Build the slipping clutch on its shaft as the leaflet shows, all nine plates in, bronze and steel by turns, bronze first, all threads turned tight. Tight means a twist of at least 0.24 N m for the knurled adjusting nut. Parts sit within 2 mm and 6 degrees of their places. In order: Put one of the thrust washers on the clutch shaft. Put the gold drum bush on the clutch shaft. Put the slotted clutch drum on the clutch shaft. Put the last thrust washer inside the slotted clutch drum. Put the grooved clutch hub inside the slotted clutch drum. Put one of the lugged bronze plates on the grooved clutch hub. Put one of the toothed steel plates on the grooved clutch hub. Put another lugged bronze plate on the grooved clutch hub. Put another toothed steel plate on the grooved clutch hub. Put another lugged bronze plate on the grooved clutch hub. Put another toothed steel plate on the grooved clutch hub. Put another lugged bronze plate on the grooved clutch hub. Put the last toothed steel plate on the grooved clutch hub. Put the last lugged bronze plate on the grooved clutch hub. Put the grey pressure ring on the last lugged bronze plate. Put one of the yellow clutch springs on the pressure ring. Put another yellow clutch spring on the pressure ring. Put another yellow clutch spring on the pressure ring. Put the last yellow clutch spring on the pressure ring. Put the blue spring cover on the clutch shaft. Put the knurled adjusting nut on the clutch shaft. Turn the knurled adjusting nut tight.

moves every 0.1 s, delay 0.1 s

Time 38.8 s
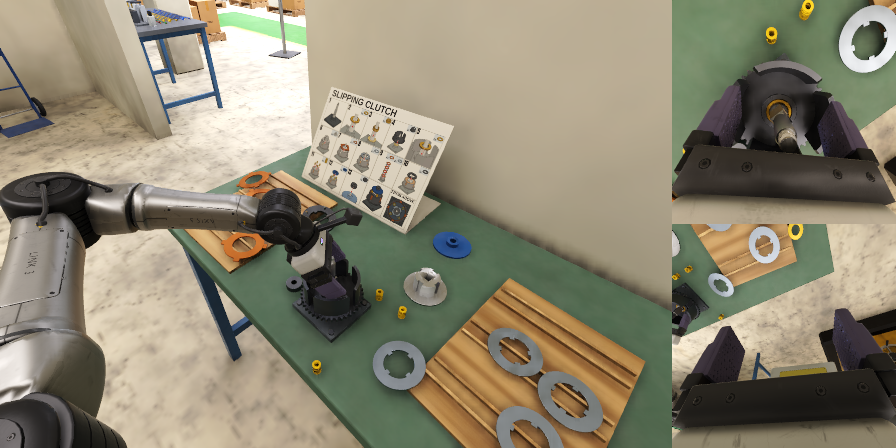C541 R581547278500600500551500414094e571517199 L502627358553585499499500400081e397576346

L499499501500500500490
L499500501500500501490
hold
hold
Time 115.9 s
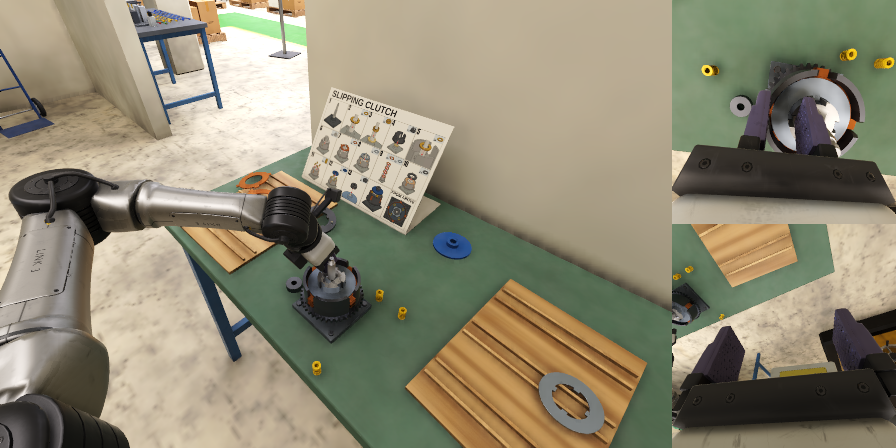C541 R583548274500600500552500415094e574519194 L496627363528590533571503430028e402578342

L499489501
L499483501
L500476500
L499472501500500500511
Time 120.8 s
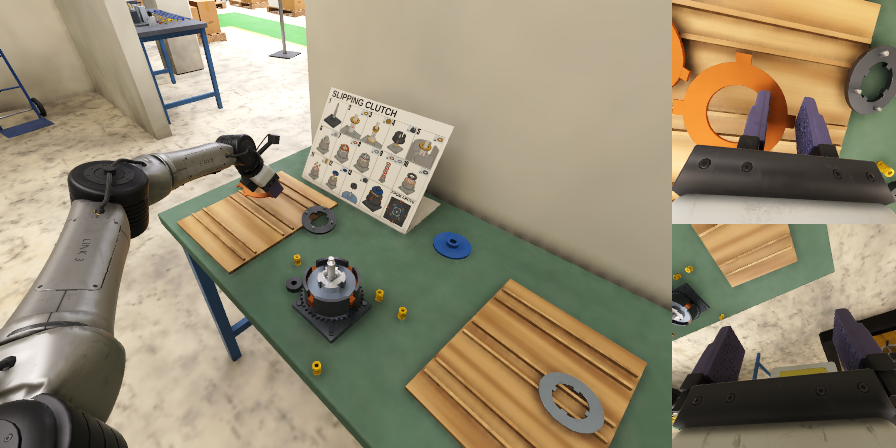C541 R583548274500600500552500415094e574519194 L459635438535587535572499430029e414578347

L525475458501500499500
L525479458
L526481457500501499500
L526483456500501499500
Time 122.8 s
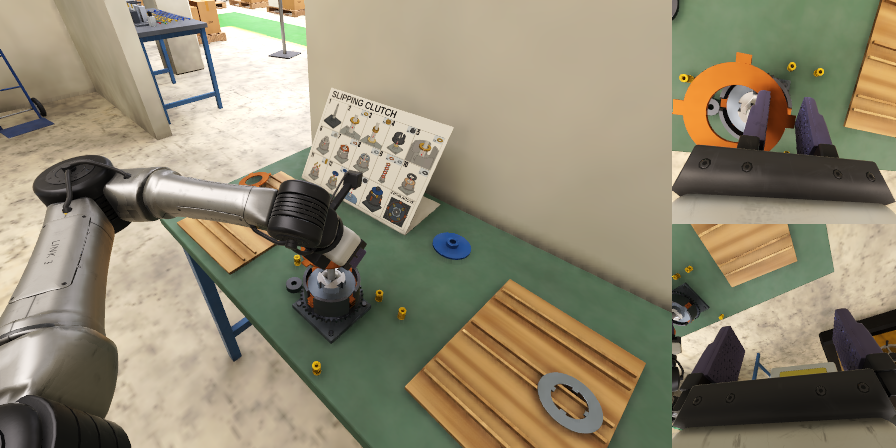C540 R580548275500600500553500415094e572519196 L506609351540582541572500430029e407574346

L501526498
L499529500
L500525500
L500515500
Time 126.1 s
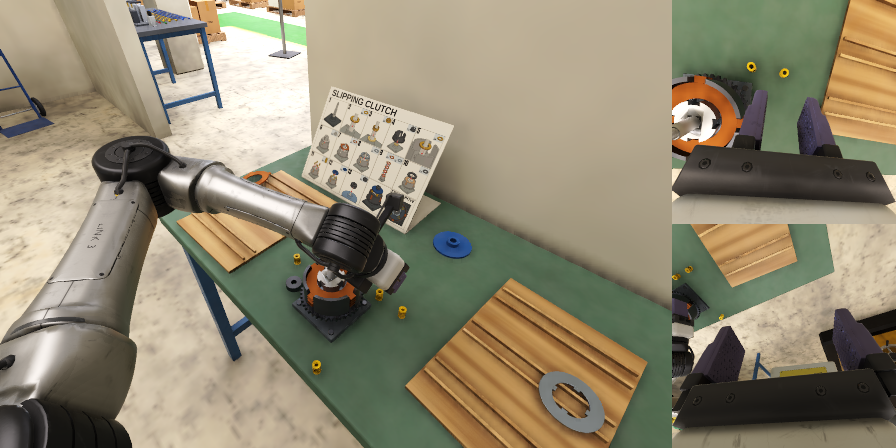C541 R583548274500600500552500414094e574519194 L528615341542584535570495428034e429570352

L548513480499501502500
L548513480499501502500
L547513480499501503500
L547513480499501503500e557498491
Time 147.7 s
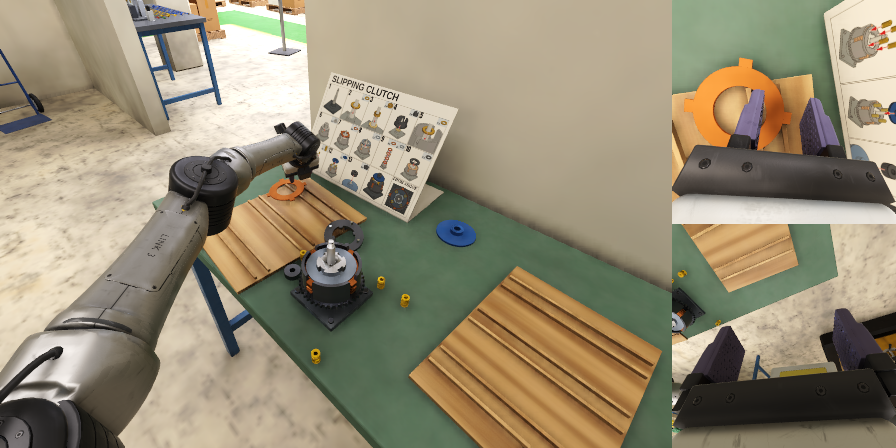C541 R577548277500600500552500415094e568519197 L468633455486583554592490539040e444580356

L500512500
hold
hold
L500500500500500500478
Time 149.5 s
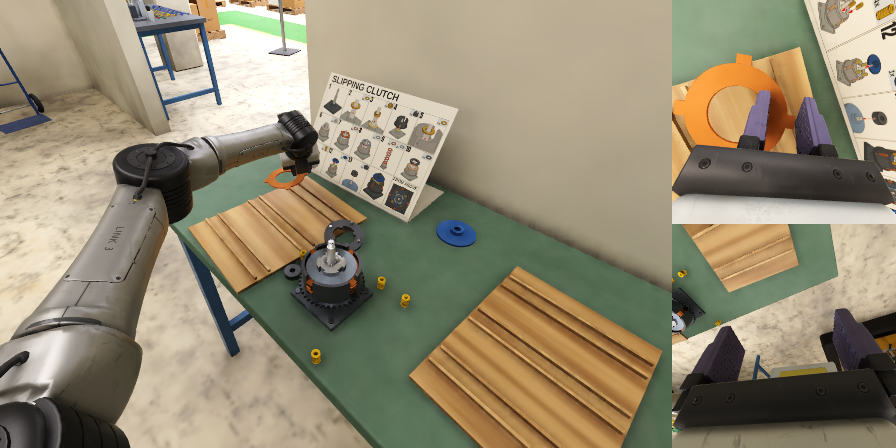C541 R577548276500600500552500415094e568519197 L473618442496583556598492518029e420572354

L517479454500514501500
L517481453500514501500
L517483451500514502500
L517484451500514502500
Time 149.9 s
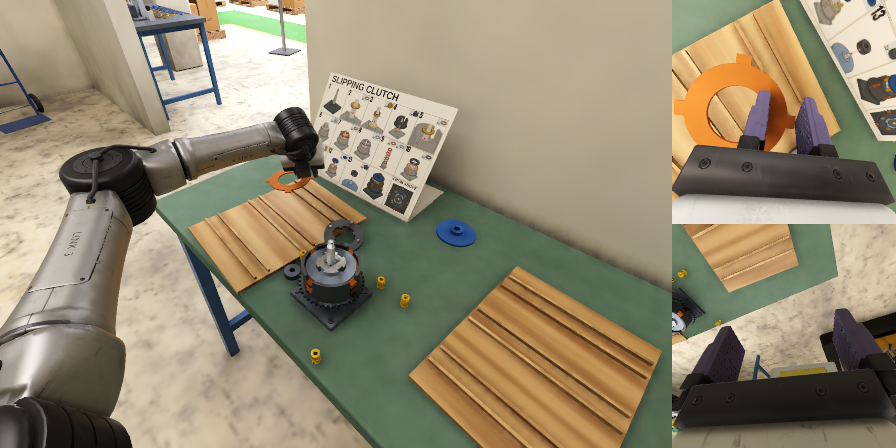C541 R577548277500600500552500415094e568519197 L479611425505583556600493501029e411572351

L518485451500514501500
L518486451500514501500
L517488450500514501500
L517488450500514501500
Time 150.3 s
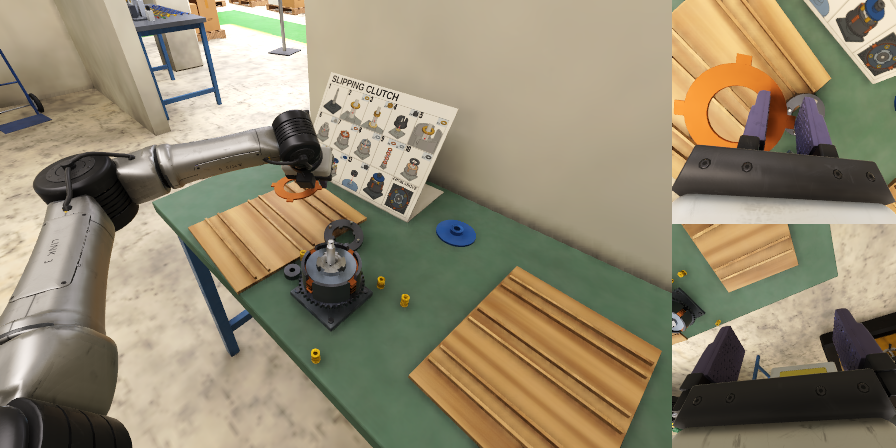C541 R577548277500600500552500415094e568519197 L486604405514583555598495482029e404573349

L517489450500514502500
L518490450500514502500
L518492449500515501500
L518493449501515501500
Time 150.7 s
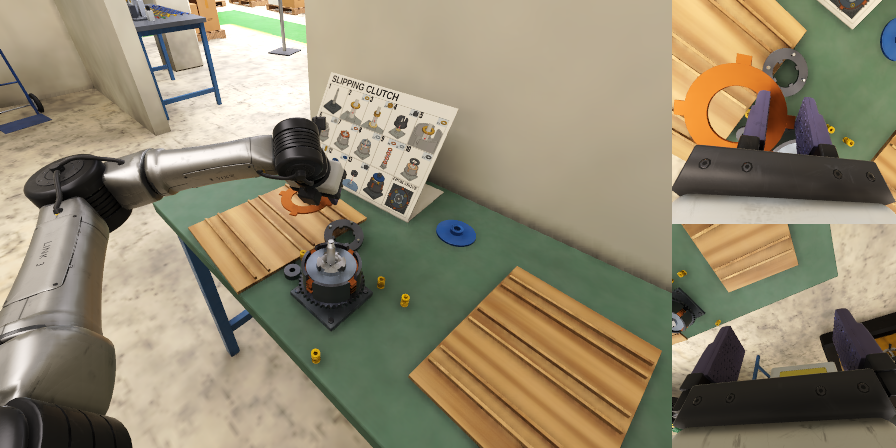C541 R577548277500600500552500415094e568519197 L494599382525582551592497460029e403573348

Re500500501 L518494449501514501500e507493503
L518495450500514501500
L516496455500514501500
L513501461500514501500
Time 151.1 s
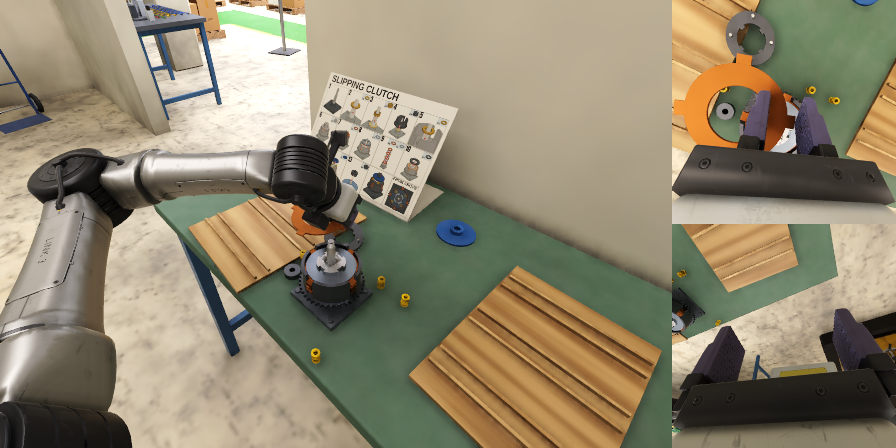C541 R581548277500600500552500415094e572519198 L505596362534582546582498443029e410570350

L509507473501512501500
L506512485501510501500
L503520493500506500500
L501527498
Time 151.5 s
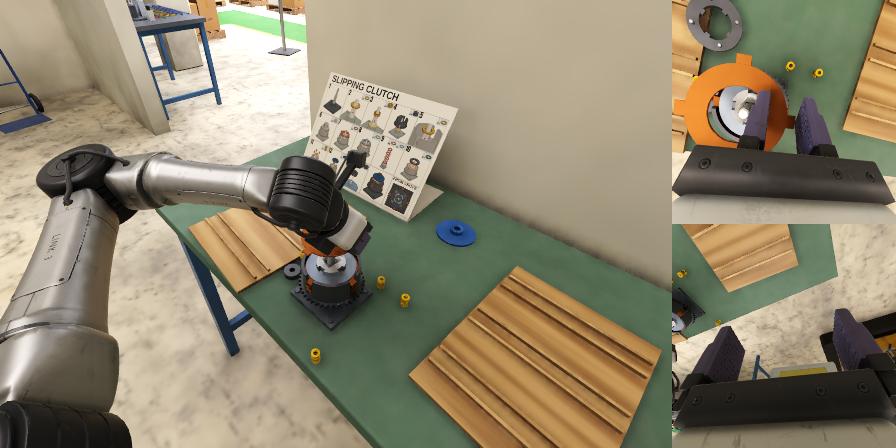C541 R577548277500600500552500415094e568519197 L505600351540582541572500430029e407571350

L499529500
L499524500
L500514500
L500505500
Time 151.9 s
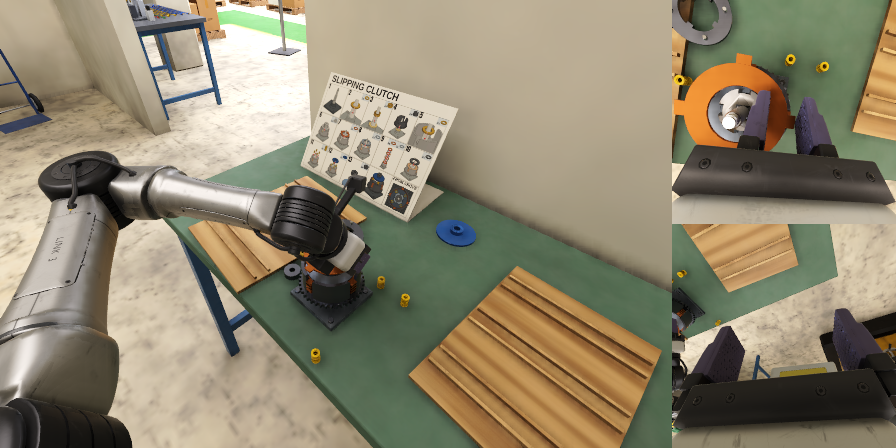C541 R577548277500600500552500415094e568519197 L505611351541582540571499430029e406573349

hold
hold
L500502500498500498500
L500505499496500496500
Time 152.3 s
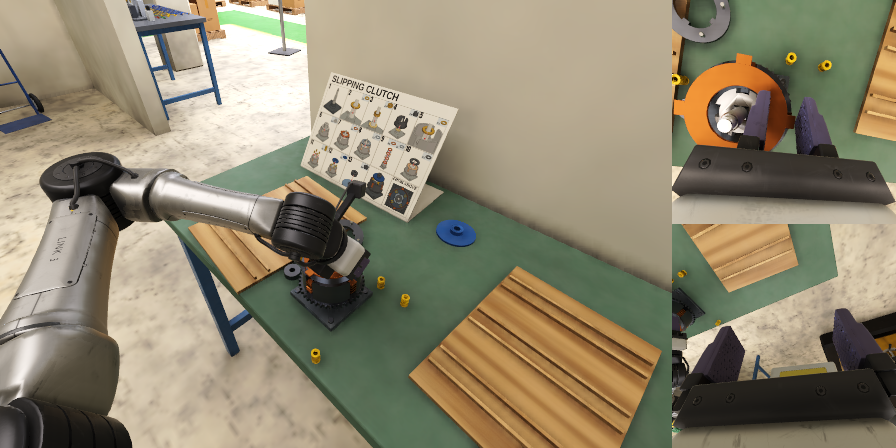C541 R577548277500600500552500415094e568519197 L505612351541582540571499430029e406573349

L500506500
L500505500
hold
L500501500500500500510
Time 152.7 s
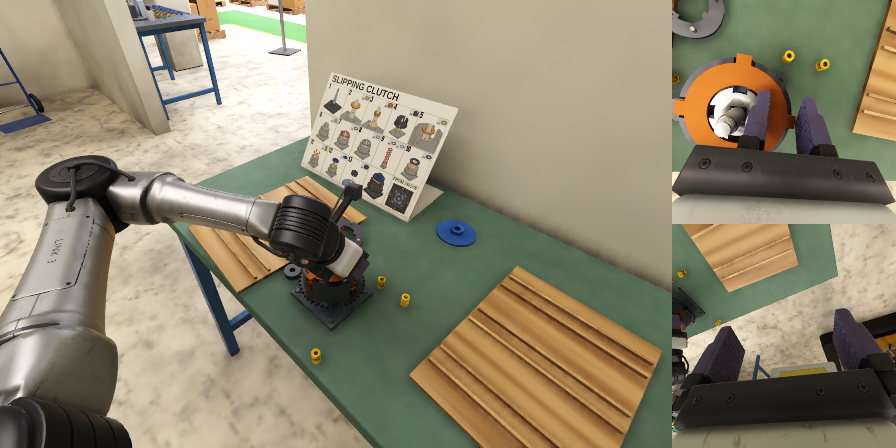C541 R581548277500600500552500415094e572519198 L509614351544582537571494430029e409574350

L499500501500500500508
hold
hold
hold
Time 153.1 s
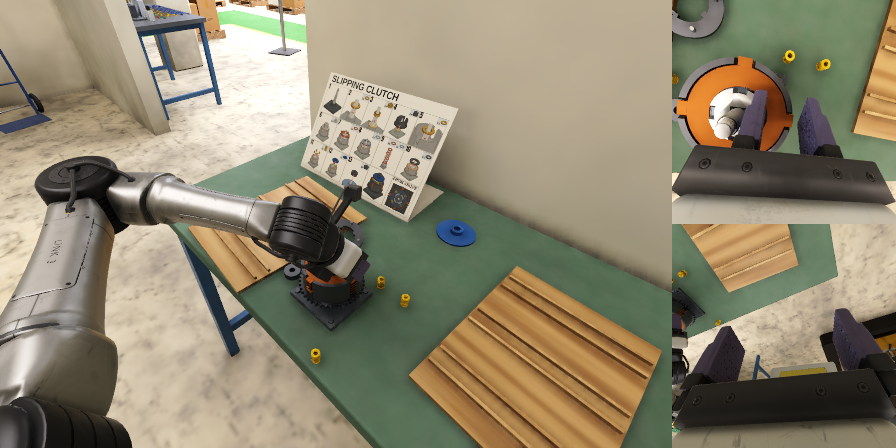C541 R577548277500600500552500415094e568519197 L505614351544582537571494430039e404574349

L501498499
L501495498
L501489499
L500484500
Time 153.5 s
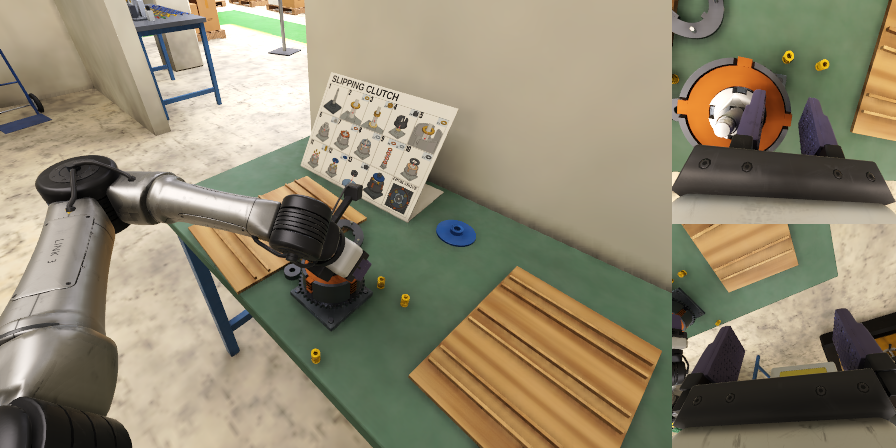C541 R577548277500600500552500415094e568519197 L505613351544582538571494430037e404574349

L500476500
L500471500500501500497
L500473502500502501500
L500480507501504502500
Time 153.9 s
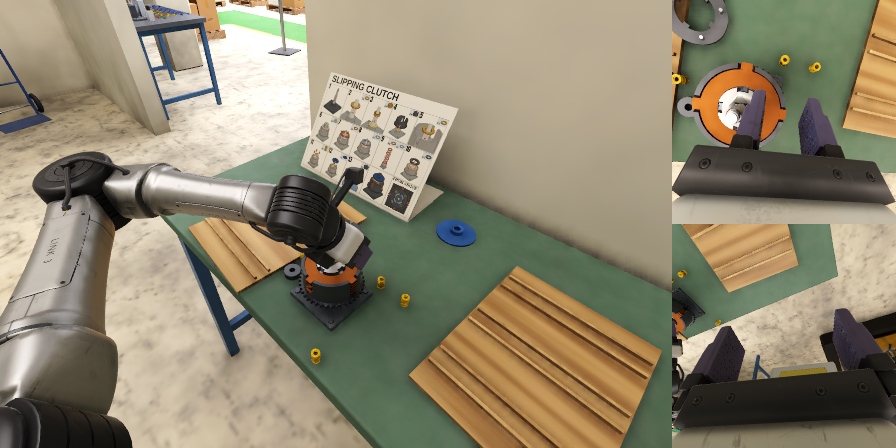C541 R577548277500600500552500415094e568519197 L505604350544582537571494430037e405573349

L500489516502506504500
L499496527503508504500
L498503538503509504500
L497509546504509504500
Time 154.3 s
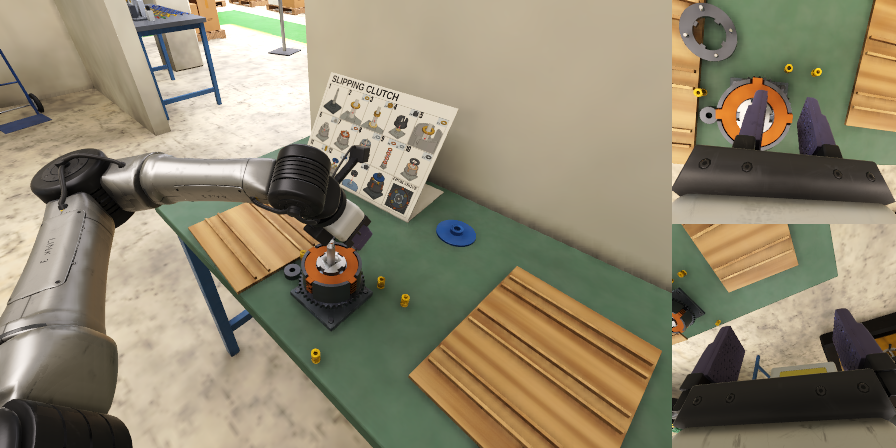C541 R577548277500600500552500415094e568519197 L505599357543583536565499424034e404572349

L497514550504509505500
L497516552504509505500
L497519551504509504500
Re500500501 L497522549504509503500e506498502
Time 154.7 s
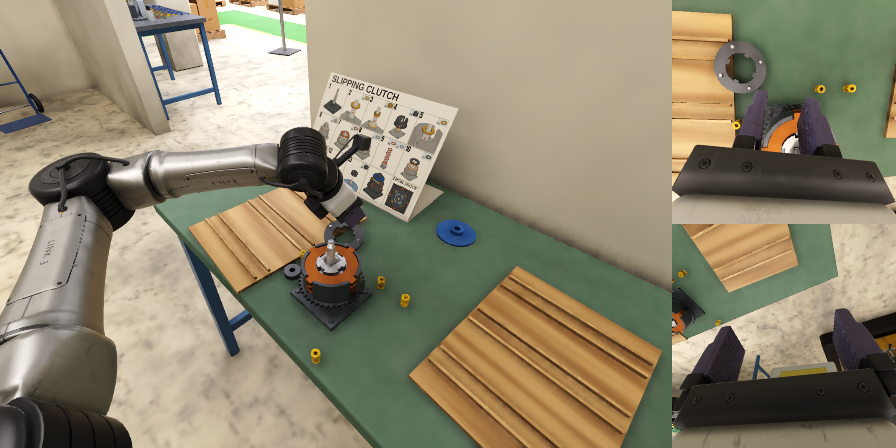C541 R577548277500600500552500415094e568519197 L503604377542584534554507416034e404573348

L498527548505509504500
L498528546505509504500
L498533540504509504500
L498534532505509503500
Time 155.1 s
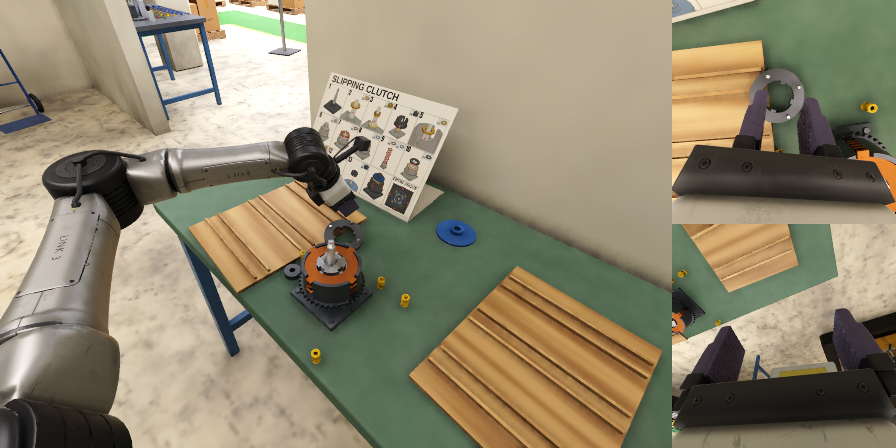C541 R577548277500600500552500415094e568519197 L502614397542585533542515410034e408573350

L499532521505509503500
L499527511505509503500
L500516504
hold
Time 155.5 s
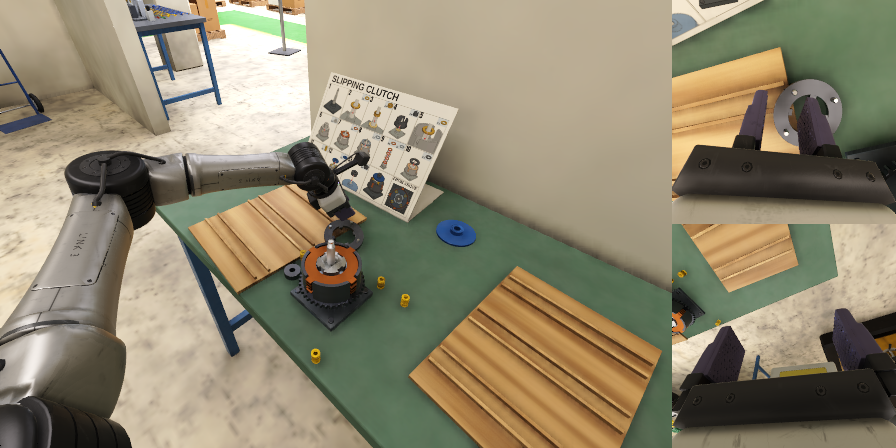C541 R577548277500600500552500415094e568519197 L502627407542584533529522407034e412574352

hold
hold
L500507500
L500513501499500501500
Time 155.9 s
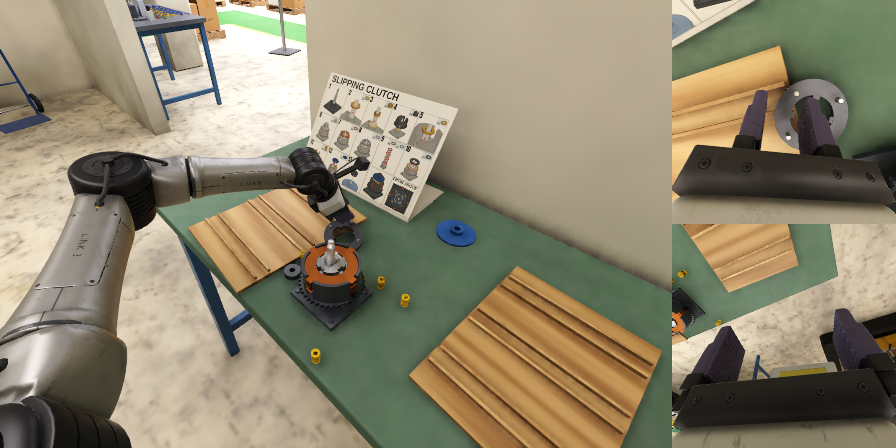C541 R577548277500600500552500415094e568519197 L502628407542584533528523407034e412574352

L500516501
L500513500
L500511500
L500508500
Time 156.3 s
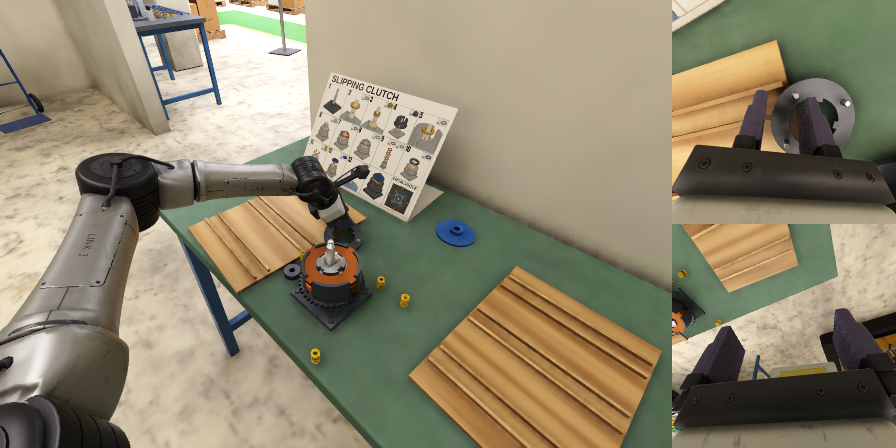C541 R577548277500600500552500415094e568519197 L502634407542585533527522406034e414575352

hold
L500501500
hold
L500500500500500500479
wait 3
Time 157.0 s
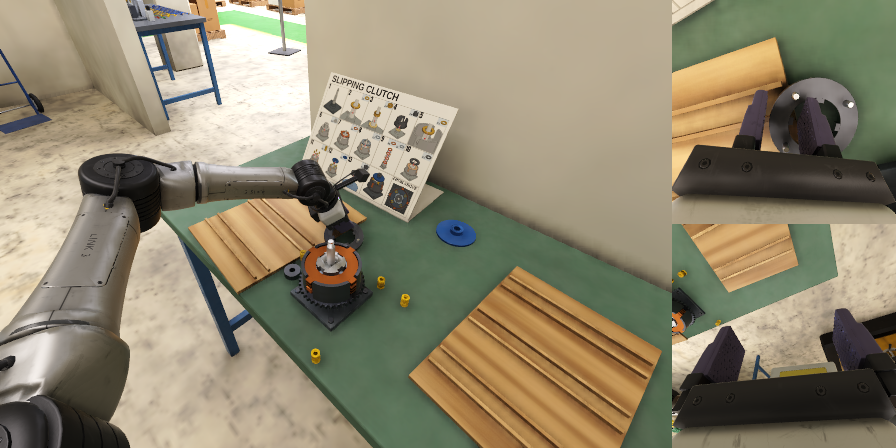C541 R577548277500600500552500415094e568519197 L502636407542585533527522406033e414575352

hold
hold
L500495500
L500486500500499500500
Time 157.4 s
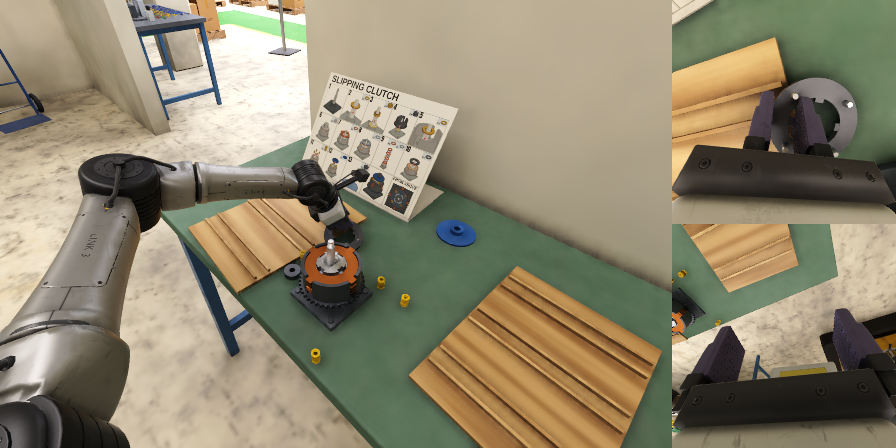C541 R577548277500600500552500415094e568519197 L502636407542585533527522406023e414575352

L500473499499497499500
L499461498497493498500
L498453494496491498500
L496450488495490498500
